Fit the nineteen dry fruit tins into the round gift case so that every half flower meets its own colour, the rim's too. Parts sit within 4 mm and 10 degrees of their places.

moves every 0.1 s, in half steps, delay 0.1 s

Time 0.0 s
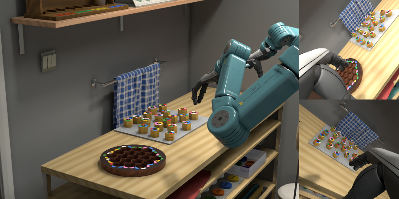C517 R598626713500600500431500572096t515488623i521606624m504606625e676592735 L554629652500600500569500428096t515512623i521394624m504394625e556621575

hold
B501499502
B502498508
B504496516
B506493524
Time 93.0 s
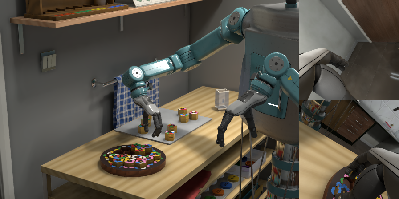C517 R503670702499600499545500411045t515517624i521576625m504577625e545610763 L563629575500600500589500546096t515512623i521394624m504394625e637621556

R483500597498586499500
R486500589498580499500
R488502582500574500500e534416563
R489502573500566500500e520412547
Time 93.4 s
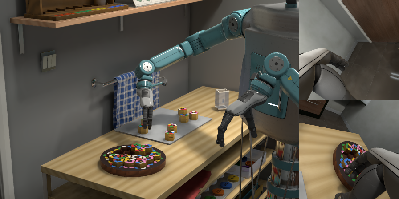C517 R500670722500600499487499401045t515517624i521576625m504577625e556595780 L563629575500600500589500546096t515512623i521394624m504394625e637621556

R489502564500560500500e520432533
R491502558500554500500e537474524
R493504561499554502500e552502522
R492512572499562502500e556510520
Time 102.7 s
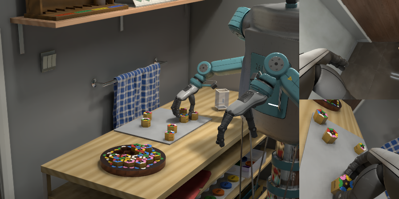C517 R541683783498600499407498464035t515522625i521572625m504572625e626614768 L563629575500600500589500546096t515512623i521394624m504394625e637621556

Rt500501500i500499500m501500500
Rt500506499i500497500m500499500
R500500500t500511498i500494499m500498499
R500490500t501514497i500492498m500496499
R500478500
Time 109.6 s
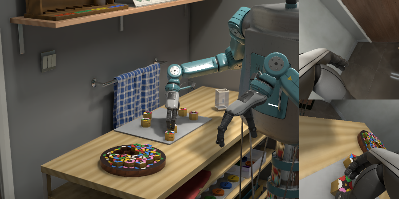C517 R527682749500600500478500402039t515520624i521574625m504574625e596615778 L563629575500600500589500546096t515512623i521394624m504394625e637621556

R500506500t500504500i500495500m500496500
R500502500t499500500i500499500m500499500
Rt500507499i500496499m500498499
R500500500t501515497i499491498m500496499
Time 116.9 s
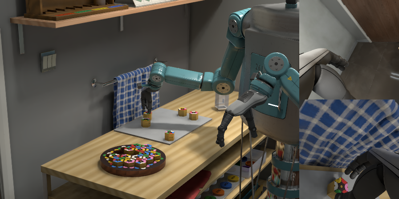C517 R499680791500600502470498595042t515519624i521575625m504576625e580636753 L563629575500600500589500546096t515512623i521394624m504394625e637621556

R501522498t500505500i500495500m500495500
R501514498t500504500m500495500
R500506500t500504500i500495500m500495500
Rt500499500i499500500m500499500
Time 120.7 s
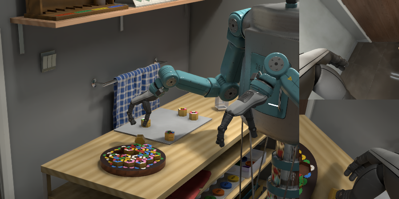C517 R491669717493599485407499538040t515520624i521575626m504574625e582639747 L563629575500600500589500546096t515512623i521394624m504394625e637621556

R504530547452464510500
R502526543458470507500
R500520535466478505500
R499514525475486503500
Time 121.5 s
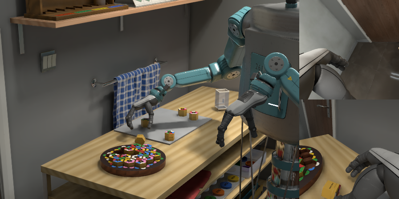C517 R492677729497581441400500506057t515511624i521582626m504582625e588624771 L563629575500600500589500546096t515512623i521394624m504394625e637621556

R502504497
R501510494
R500518488
R499524486
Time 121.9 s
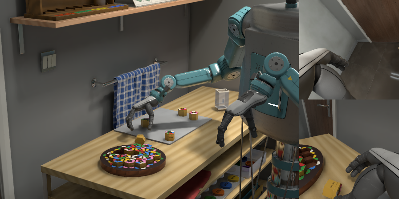C517 R493678728497581441400500506057t515511624i521582626m504582625e588624770 L563629575500600500589500546096t515512623i521394624m504394625e637621556

R499528483
R499530478
R499528478
R500524481
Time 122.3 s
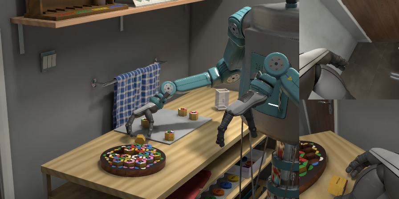C517 R492684724497581441400500506057t515511624i521582626m504582625e587627767 L563629575500600500589500546096t515512623i521394624m504394625e637621556

R499520486
R498512492
R499506497
hold
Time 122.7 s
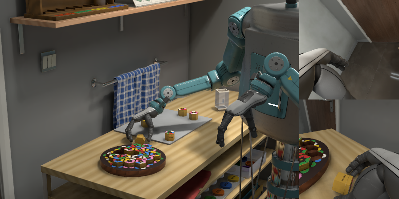C517 R492688722497581441400500506057t515511624i521582626m504582625e586629764 L563629575500600500589500546096t515512623i521394624m504394625e637621556

hold
Rt500506500i500495500m500495500
hold
Rt500506500i500495500m500495500
Rt500504500i500495500m500495500
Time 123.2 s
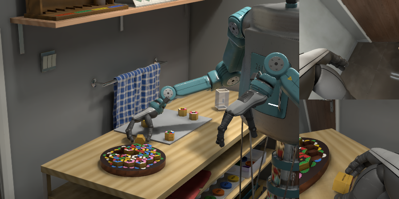C517 R492688722497581441400500506047t515516624i521578626m504578625e586629764 L563629575500600500589500546096t515512623i521394624m504394625e637621556

Rt500504500i500495500m500495500
Rt500504500i500494500m500495500
Rt500504500i500494500m500495500
Rt500499500i500499500m500495500
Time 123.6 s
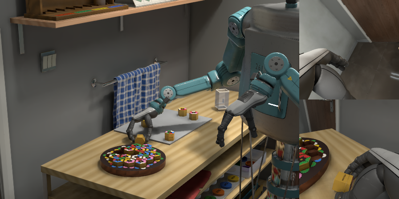C517 R492688722497581441400500506040t515519625i521573626m504573625e586629764 L563629575500600500589500546096t515512623i521394624m504394625e637621556

Rm500495500
Rt500503499i500497499m500499499
Rt500510499i500493499m500499499
Rt500513498i500492499
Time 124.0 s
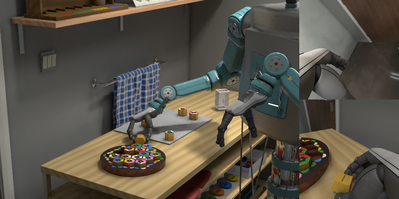C517 R492688722497581441400500506038t515518624i521572625m504570625e586629764 L563629575500600500589500546096t515512623i521394624m504394625e637621556

hold
Rm500497499
Ri499492498
Rt501510498
R500494500
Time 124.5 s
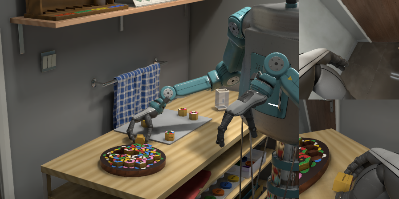C517 R492688722497581441400500506037t515520624i521572626m504571625e586629764 L563629575500600500589500546096t515512623i521394624m504394625e637621556

R500486500t502511498
R500470500
R500452500t502512498i500492498
R500440500i500491498m500496499
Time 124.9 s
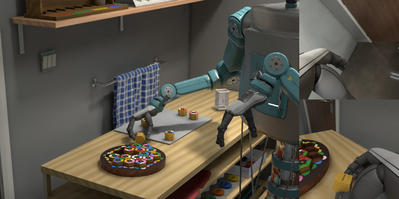C517 R492684721497581441400500506037t515519624i521572625m504570625e586629765 L563629575500600500589500546096t515512623i521394624m504394625e637621556

R500436500t501514498i500490498
R500444500
R500460500
R500478500
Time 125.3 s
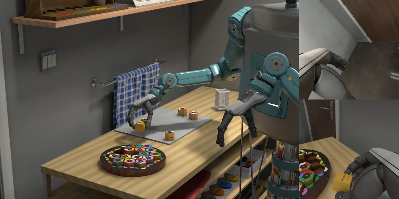C517 R492671721497581442400500506036t515520624i521571625m504570625e588625769 L563629575500600500589500546096t515512623i521394624m504394625e637621556

hold
hold
hold
R500498500507498500500
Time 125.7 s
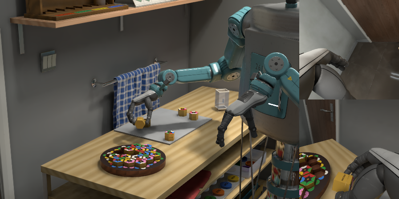C517 R492669722497581441400500506036t515520624i521571625m504570625e588625769 L563629575500600500589500546096t515512623i521394624m504394625e637621556

R501498498516494500500
R500498496531490500500
R500496493542486500500
R500496493553484502500
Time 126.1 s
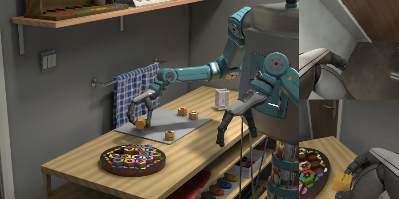C517 R493669721499587451400500502036t515520624i521571625m504570625e586624770 L563629575500600500589500546096t515512623i521394624m504394625e637621556

R501496494559482503500
R501498494561482504500
R502498492561482507500
R502498492559482510500
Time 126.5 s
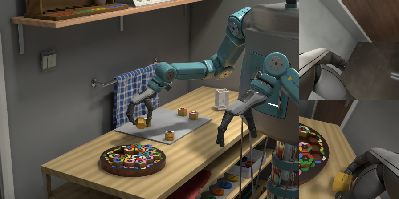C517 R493669722501600496401500487036t515520624i521571625m504570625e575623769 L563629575500600500589500546096t515512623i521394624m504394625e637621556

R502500492558480512500
R504502493560480513500
R506504494559480515500
R507504492557480518500
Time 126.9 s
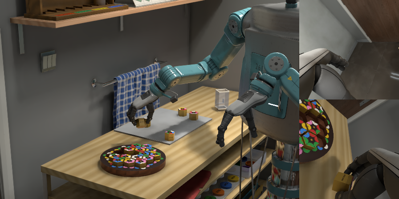C517 R493669722489592539404500473036t515520624i521571625m504570625e568625765 L563629575500600500589500546096t515512623i521394624m504394625e637621556

R506506494558482521500
R505510496555482521500
R504518498547484519500
R504542498528490512500
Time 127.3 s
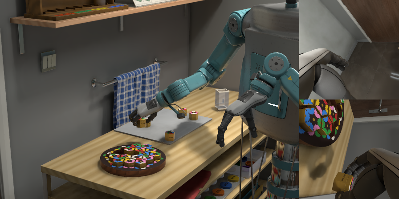C517 R494670722470566569408500460036t515520624i521571625m504570625e567628760 L563629575500600500589500546096t515512623i521394624m504394625e637621556

R503564499511496504500
R500570500
R500564500
R500548500e501508487
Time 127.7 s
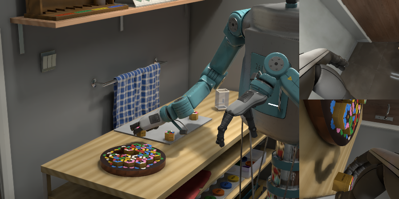C517 R494681722466558574409500458036t515520624i521572625m504570625e569631756 L563629575500600500589500546096t515512623i521394624m504394625e637621556

R500530500t501510498i499492498m500497499e498504492
R500514500t500503500i500497500m500499500e499502497
Rt500499500i500501500m500501500
Rt500499500i500502500m500502500
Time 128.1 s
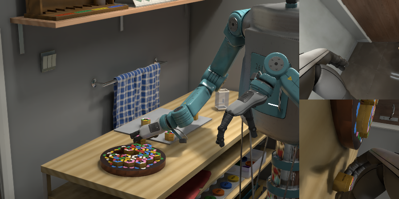C517 R494688722466559573409500458038t515519625i521572626m504570625e570633754 L563629575500600500589500546096t515512623i521394624m504394625e637621556

Rt500499500i500502500m500502500
Rt500498500i500502500m500503500
Rt501495500i500506500m500507500
Rt500493500i500509500m500510500
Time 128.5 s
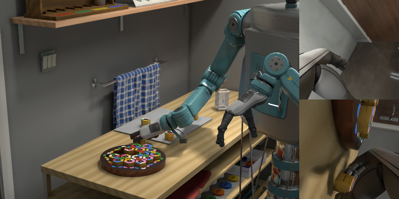C517 R494688722466559573409500458044t515516625i521575626m504574625e570633754 L563629575500600500589500546096t515512623i521394624m504394625e637621556

Rt500495500i500507500
hold
hold
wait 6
R502494497
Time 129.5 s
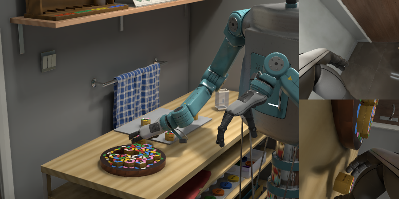C517 R494688722466559573409500458056t515511625i521582626m504582625e570633754 L563629575500600500589500546096t515512623i521394624m504394625e637621556

R503488490
R509478482
R513470475
R514464469
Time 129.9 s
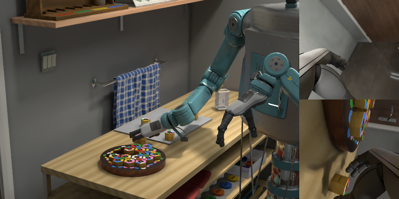C517 R496684718466559573409500458056t515511625i521582626m504582625e570633754 L563629575500600500589500546096t515512623i521394624m504394625e637621556

R513460471496500500500
R504466489480502490500
R496474511460502481500
R490478524447500475500e494448571
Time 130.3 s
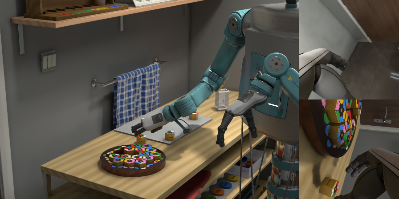C517 R497677715471571564409500458056t515511625i521582626m504582625e570631757 L563629575500600500589500546096t515512623i521394624m504394625e637621556

R487478529443498475500
R487480529441500474500
R487482529442500472500
R488484528446500474500
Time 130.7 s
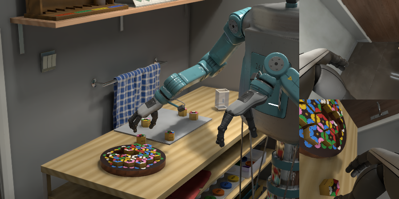C517 R495674720484593533409500458056t515511625i521582626m504582625e569620770 L563629575500600500589500546096t515512623i521394624m504394625e637621557

R490486524452500478500
R492490516464502483500
R494492510477502488500
R497498505490500494500
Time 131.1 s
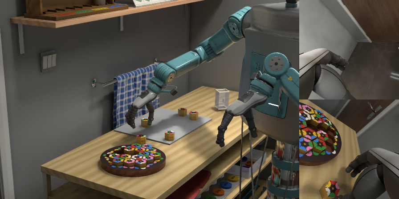C517 R494672723499600503409500458056t515511625i521582626m504582625e568607780 L563629575500600500589500546096t515512623i521394624m504394625e637621557

hold
R502502501
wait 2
R501504498500508500500t500506500i500495500m501495500
R501508498499520502500
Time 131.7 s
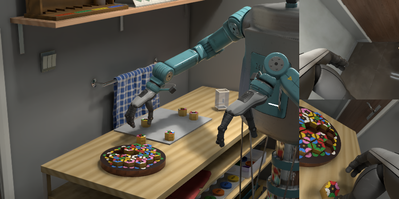C517 R493672723500600500409500458056t515511625i521582626m504582625e568606780 L563629575500600500589500546096t515512623i521394624m504394625e637621557

R501514498499534502500i500495500m500495500
R499518497499546502500t500505500m500499500
R499522497499552502500t500501500m500499500
R499522497501550503500
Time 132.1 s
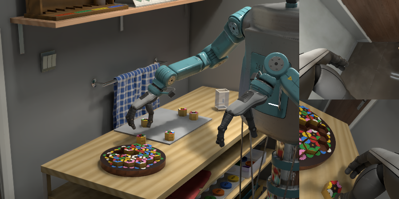C517 R493675723499600499401499485044t515518625i521577626m504577625e574619773 L563629575500600500589500546096t515512623i521394624m504394625e637621557

R499518497501538503500
R501510498502526501500
hold
R500502500500504500500
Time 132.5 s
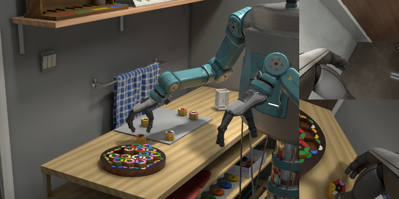C517 R493678723498600500401498510045t515517625i521577626m504577625e577626766 L563629575500600500589500546096t515512623i521394624m504394625e637621557

hold
hold
hold
R501512498
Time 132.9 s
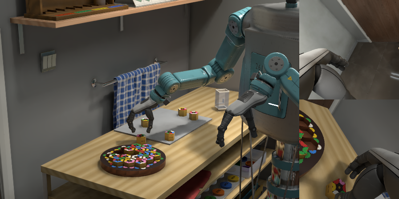C517 R493678723498600500401498511045t515517625i521577626m504577625e577627765 L563629575500600500589500546096t515512623i521394624m504394625e637621557

R501524498t500502500i500498500m500498500
R501530498t500504499i500497499
R500528500t500502500i500497500m500498500
R499520502t500505500i500495500m500495500
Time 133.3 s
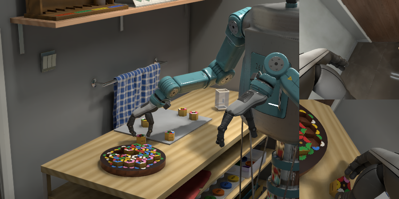C517 R493684722498600500401498511040t515520624i521574625m504575625e578628764 L563629575500600500589500546096t515512623i521394624m504394625e637621557

R500512500m500495500
R500506500t500504500i500495500m500495500
Rt500501500i500499500m500499500
Rt500506499i500496499m500499499
R502500501t501511498i500494499m500498499
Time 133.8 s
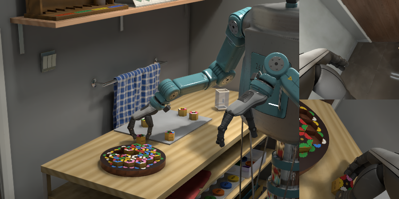C517 R493685722498600500401498510035t515521625i521571626m504571625e578629763 L563629575500600500589500546096t515512623i521394624m504394625e637621557

R502492501t501514497i500492498m500496499
R500478500
R498456499t501513497i499491498m500495499
R499438497500502500500
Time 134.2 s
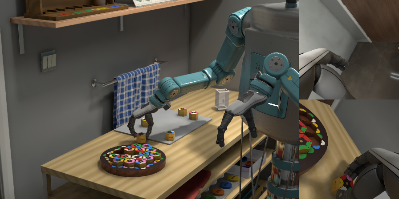C517 R493680722498600500401498511033t515523624i521570625m504571625e577628765 L563629575500600500589500546096t515512623i521394624m504394625e637621557

R498428487500508500500e478492505
R494430471500518500500e466508482
R490452447500534500500e457534436
R487474424500550500500e450552393
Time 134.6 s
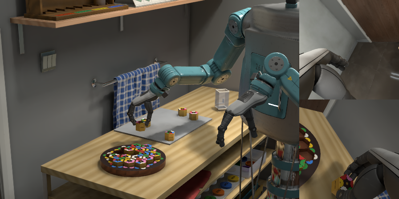C517 R492667717498600500403498524033t515523624i521570625m504571625e571630760 L563629576500600500589500546096t515512623i521394624m504394625e637621556

R487490406501562498500
R486498396501568498500
R485500390500570500500
R485500390502568501500
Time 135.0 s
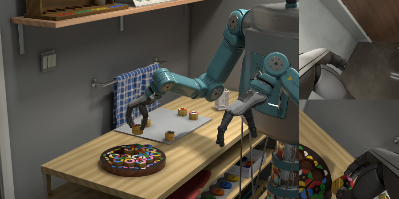C517 R490666698499600501421499562033t515523624i521570625m504571625e562637736 L563629575500600500589500546096t515512623i521394624m504394625e637621556

R486506400502562501500
R487518413500556500500
R490530435500540500500
R494536459500526500500
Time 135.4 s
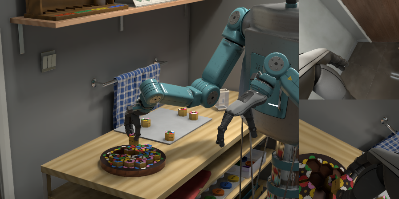C517 R486670677499600502457498590033t515523624i521570625m504571625e553633700 L563629575500600500589500546096t515512623i521394624m504394625e637621556

R499526483
R500510496499504502500
hold
R500500500
